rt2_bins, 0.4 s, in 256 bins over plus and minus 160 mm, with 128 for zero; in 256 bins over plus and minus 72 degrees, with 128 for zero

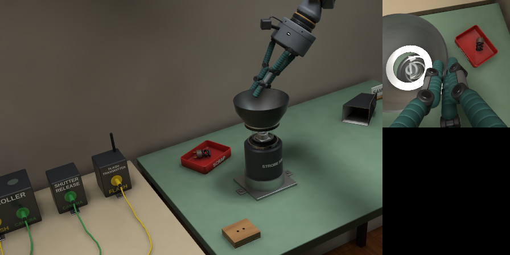R 596 272 1044, 14 61 -78, 82 37 44, 8. Camera -377 885 1538, 82 -35 -45, -44 -89 -10

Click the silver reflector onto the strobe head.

0 128 128 99 128 128 128 255
